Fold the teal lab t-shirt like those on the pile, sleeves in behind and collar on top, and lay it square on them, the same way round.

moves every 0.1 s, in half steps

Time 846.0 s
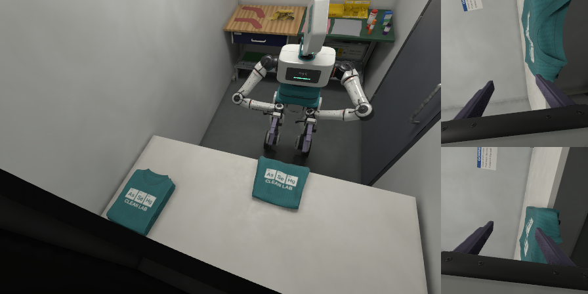C554 R544782458467500406500600500100e499780555 L594782441467500406500600500100e674748471

hold
R498510499500502500506 L498510499500504500506
R497522496500506500511 L497522496500506500512e518516505
R497534494500510500500 L497534494500510500500e528530510
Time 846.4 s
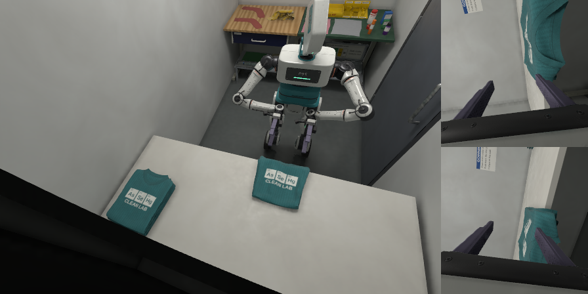C554 R544783458465500406500600500100e500782554 L593783440465500406500600500100e676750471

R494542490500514500517 L494542490500514500517e534530513
R492548489500516500500 L494548490500516500500
R494548490500516500506 L493548492500516500506
R493550492501516498500 L493548492500516500500
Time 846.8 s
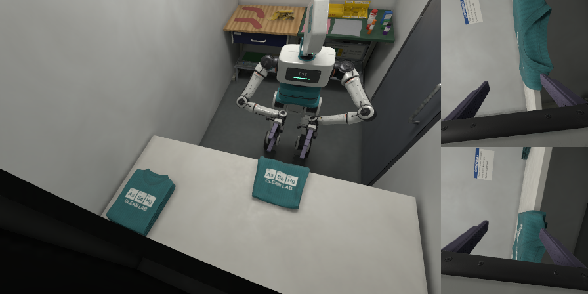C554 R542794456454500411500600500123e508787552 L592794438455500411500600500123e682755473

R494548490501516498505e536520487 L492548489500516500505e518516509
R494548490500516500500e535516484 L494548490500516500500e523524512
R494548490500514500500 L494548490501516498500e524524515
R493550492502514501500 L493548492501516498500e516520513
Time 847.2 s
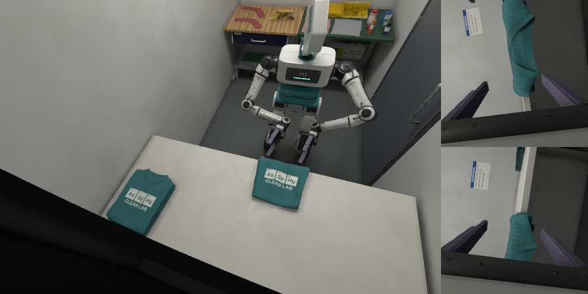C554 R541805454444499417500600499128e516791549 L590805436444500417500600500128e686760476

R493546492503514499500 L495546493502516501500e512518511
R495536493501512498500 L497538494502512501500e511518510
R496524495500508500500 L496526495500508500500e509516509
R498512499500504500500 L496510498
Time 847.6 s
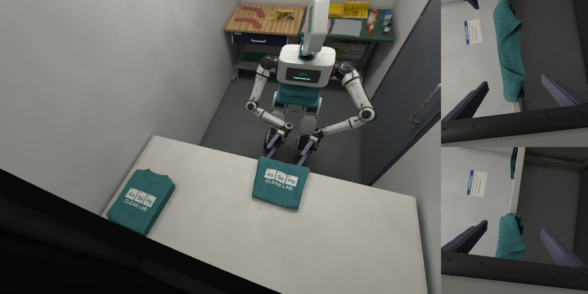C554 R540813452437500423500600500128e523794547 L589813435437499423499600500128e688764478

L500504500
hold
hold
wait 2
R499500497 L500498500
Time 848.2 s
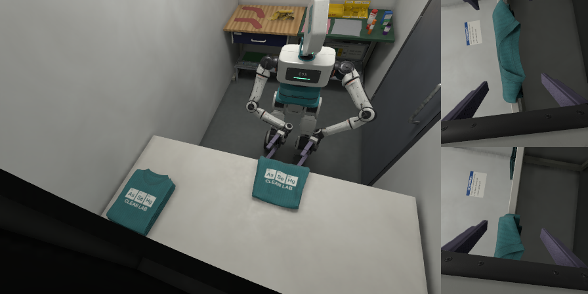C554 R540813452436500423500600500128e524794547 L589813435436500423500600500128e688764478

hold
hold
hold
R499498493 L499498493
R496496487 L498496483501500498500
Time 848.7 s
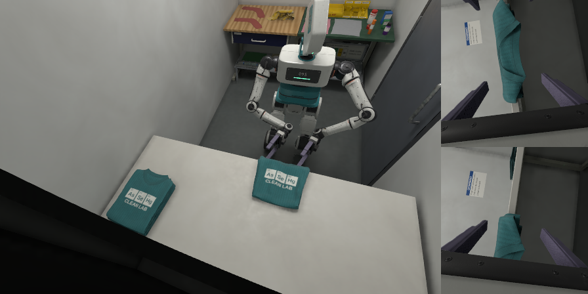C554 R540813451436500423500600500128e524794547 L589813434436500423500600500128e688764478

R491496475 L494496472
R489496465 L489496465
R485496456 L485496456
R483496451 L481496450
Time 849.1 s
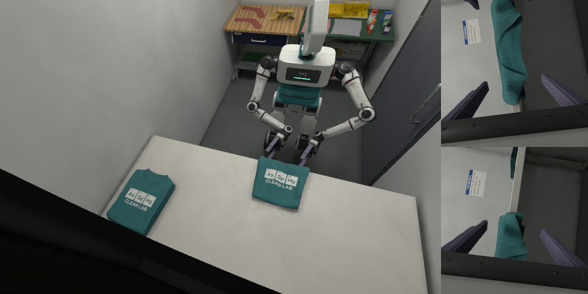C554 R537812444436500423500600500128e525793544 L587812426436500423500600500128e686762477

R482496448e508482472 L480496447e476492490
R482498448 L482496448e474490489
R483498451 L483498451e475494492
R486498454500498500496 L486498454500500500496e478498495
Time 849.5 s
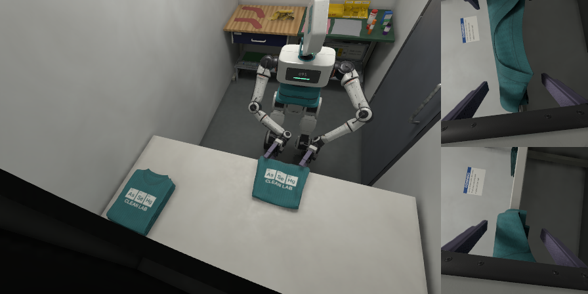C554 R533811433436500423500600500128e528789538 L582811415436500423500600500128e681761475

R488498462 L488498462e481500497
R490500472501500498485 L491502473500500500485e486500497
R492500480 L494500481
R498500487502500501489 L496500487500500500474
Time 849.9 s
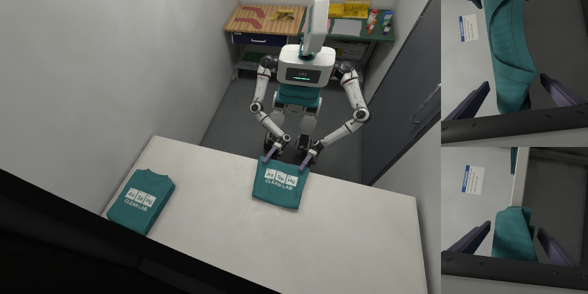C554 R530811426436500423500600500113e530787535 L580811409436500423500600500122e677761475

R498498495 L498498495
R501496498500498500489 L500498500501500498489
R501496503 L500496504
R502496505500500500490 L502496505500500500491
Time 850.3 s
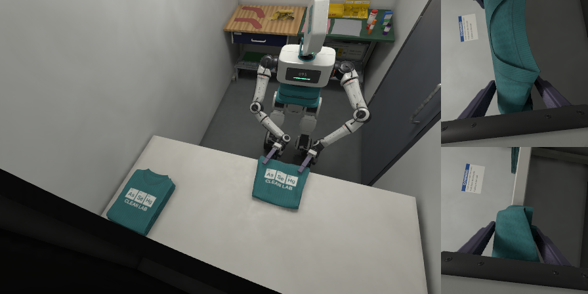C554 R530811425437500422500600500091e530787534 L580810408436501423501600500091e678760475

R503498508 L503496506
R503496508500500500497 L503496508
R503494508 L503496508
R501494507 L503494506
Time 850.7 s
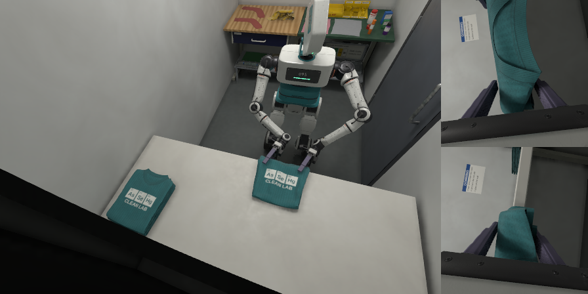C554 R531810427437500423500600500078e529787535 L580810409436500423500600500082e679760475

R502496505
L501496503
hold
R500500500500500500503
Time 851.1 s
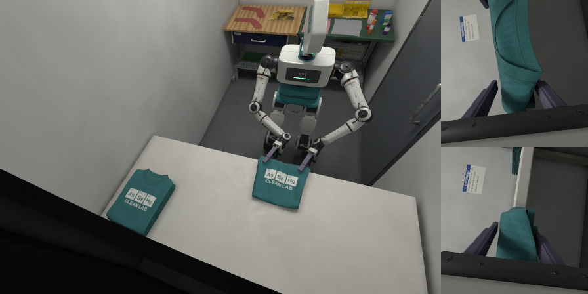C554 R531809428437500423500600500078e528788536 L581809410436500423500600500082e680760475

hold
hold
hold
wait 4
R499496502 L500496500
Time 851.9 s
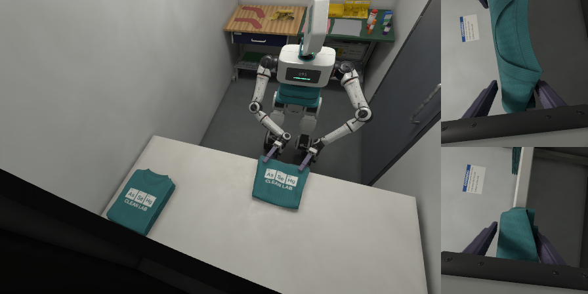C554 R531809428437500423500600500081e528788536 L581809410436500423500600500082e680760475

R499490502 L500492500
R499488502 L502490501
R501488503 L503490504
R503490508 L503490506
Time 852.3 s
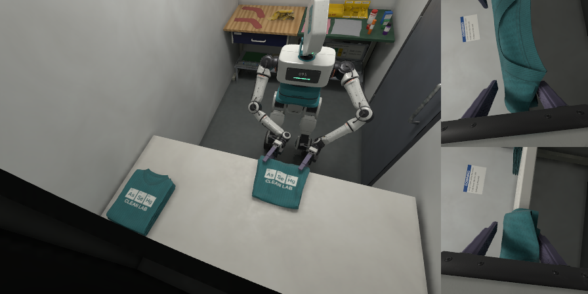C554 R531807428437500423500600500081e527787536 L581807410436500423500600500082e681759474

R504490513498502499500 L503490511
R505492516 L506492514
R505494516500500500500 L505492516
R505494516 L505494516
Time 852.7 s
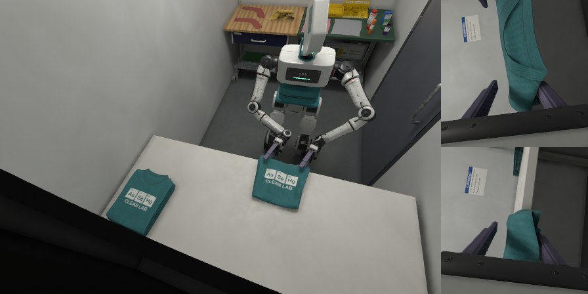C554 R532805431436500423500600500081e526788538 L582805413436500423500600500082e683758475

R505492516e491498504 L505494516
R507494517e492498503 L507494517
R505496516 L506496519
R504496513 L505496516
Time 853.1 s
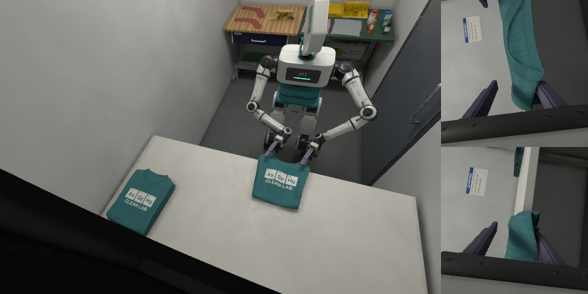C554 R534804435436500423500600500081e524788539 L583804417436500423500600500082e685757475

R504496513 L505498512e501494498
R503496511 L502496510
R503496506 L501496507
R502494505 L503494504
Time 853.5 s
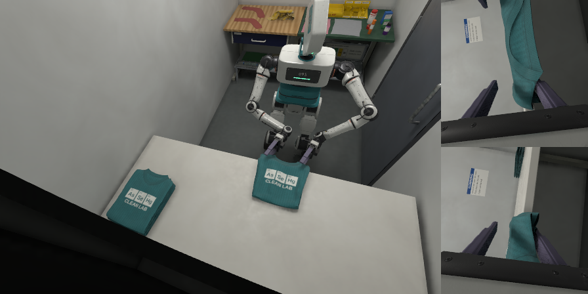C554 R534803437436500423500600500081e523789540 L584803420436500423500600500082e686756475

R501492503 L501492503
R499492502 L499490502
R500492500 L500492500
L500494500
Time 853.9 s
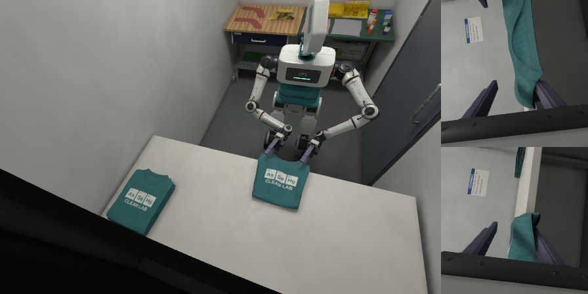C554 R534801438436500423500600500081e523788540 L584801420436500423500600500082e687755475

R500498500
hold
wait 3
L500502500
hold
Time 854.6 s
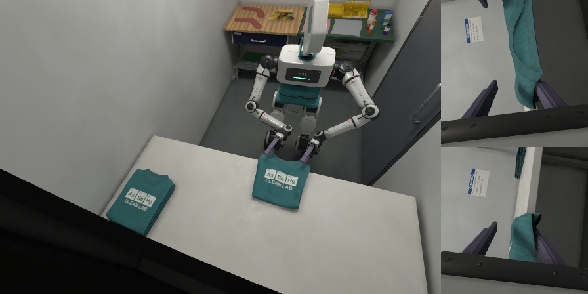C554 R534801438436500423500600500081e523788540 L584801420436500423500600500082e687755475

hold
hold
R499500497500500500487 L500500500499498502486
R499500497499500502474 L501500498499498502473
hold
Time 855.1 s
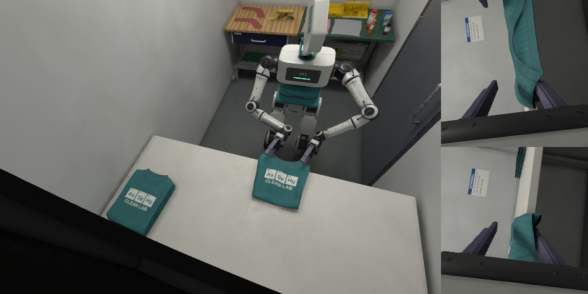C554 R534801437436500423500600500081e523788540 L584801420437499422500600500082e687756475

hold
hold
hold
hold
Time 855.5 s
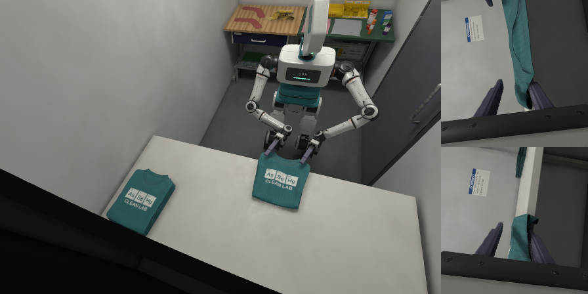C554 R534801437436499423500600500055e523788540 L584801420437499422500600500055e687756475

R501500498500500500487 L500500500500500500488
hold
R500502500500500500488 L500502500500500500487
R500504500 L500504500
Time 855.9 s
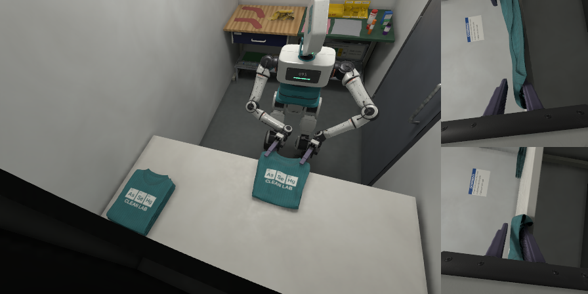C554 R534801437436499423500600500030e523788540 L585801420437499422500600500030e687756475

R500508500500500500487 L500506500500500500487
R500508500 L500508500
R500506500500500500492 L500508500500500500492
R500506500 L500506500
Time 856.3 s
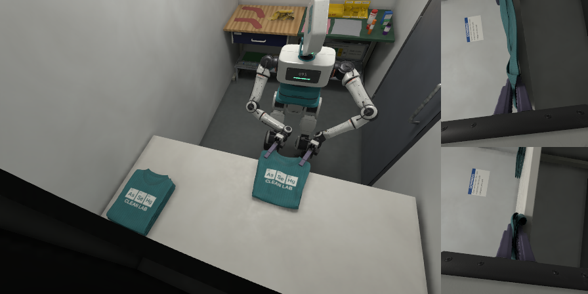C554 R534802437436499423500600499009e524789540 L585803420437499422500600500009e686757475

R500506500500500500495
R500504500500500500495 L500502500
L500502500
hold
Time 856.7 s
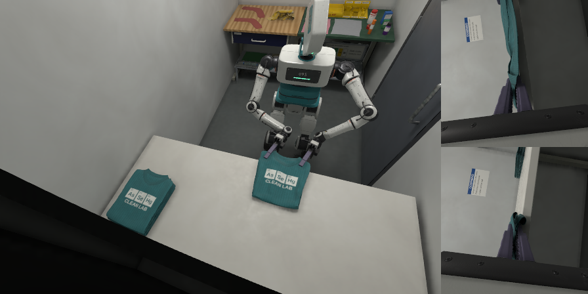C554 R534803437436499423499600500007e524789540 L585803420437499422499600500009e686757475

hold
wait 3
R500500500501498498500
L498500499501502498500
hold
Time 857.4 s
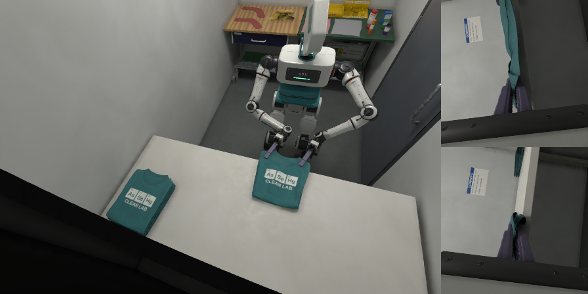C554 R534803437437500422500600500007e523789540 L584803420436500423500600500009e686757475

hold
R498496499 L499496497
R499490497 L498490495
R499484493 L498484495
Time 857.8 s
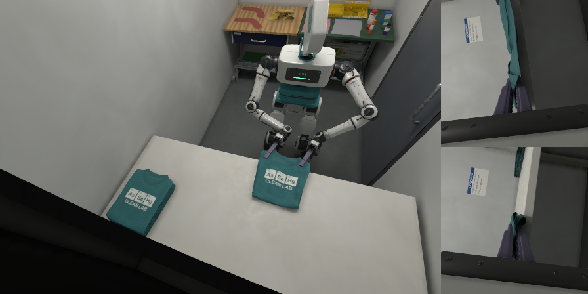C554 R534802437437500422500600500007e523789540 L584802419436500423500600500009e687756475

R497482492 L497482492
R497476489e495486488 L497478489
R495472488e493484487 L498472487
R496466487e493486487 L496464487
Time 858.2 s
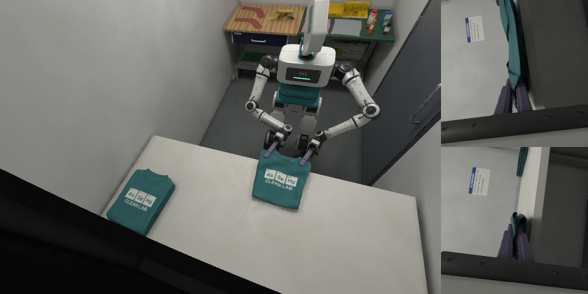C554 R533796434437500422500600500007e522786538 L583796417436500423500600500009e687753474

R494464486e495486488 L496462487
R493458487e495484488 L495458488
R495458488e492484489 L495458488
R496456491 L494458490
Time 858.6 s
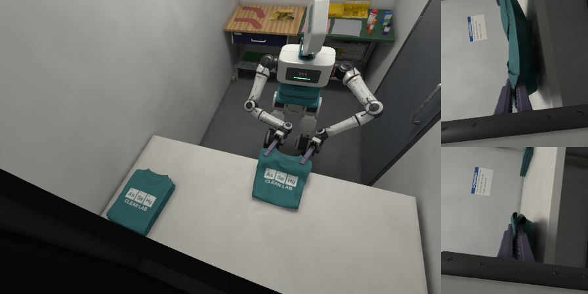C554 R532787432437500422500600500007e520783536 L582788414436500423500600500009e689748474

R497456492 L497458492
R497456494502500501500 L497456492e506466497
R497454494503500499500 L497454492502500501500
R497456494 L495454493503500499500
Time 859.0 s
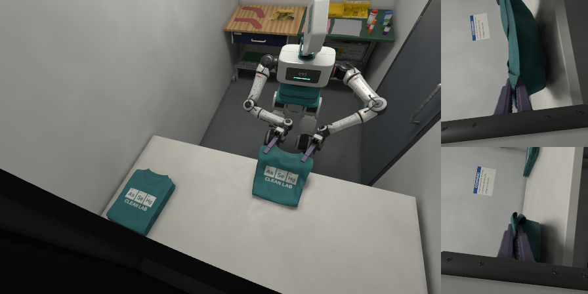C554 R531778430437502422501600502007e519780534 L582778412436501423500600501009e690742473

R497454494e506500497 L496456495503500499500
R497454494503500499500e506500497 L496456495503500499500
R497456496e507500495 L497454496
R496454498e509502496 L497454496
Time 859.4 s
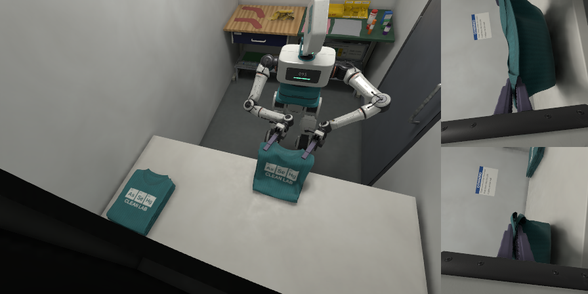C554 R531768429437503422501600503007e520779533 L581768411436503423501600503009e691735473

R496456500 L496456498503500499500
R497454501500500500500 L497454501
R498454504e506494492 L498454504
R499456506e513504496 L498456508
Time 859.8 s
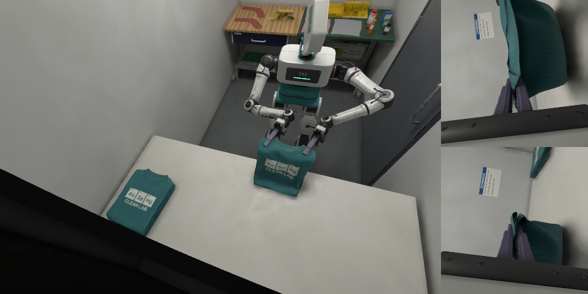C554 R530758429437504422502600503007e521778531 L580758412436504423502600504009e693729474

R497456510e509502496 L497454510
R497454514e509502496 L498454512
R498454517e513504498 L499456515
R500460518e508502497 L500460518
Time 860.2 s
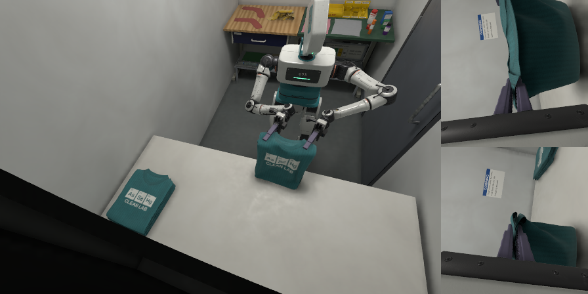C554 R530748433437504422502600504007e523779531 L580748415436504423502600504009e694723475

R499464520e502496496 L499462520
R499470524e507504499 L500468522
R500472527e514512503 L500472525499500502495
R501478528e513512505 L501478528
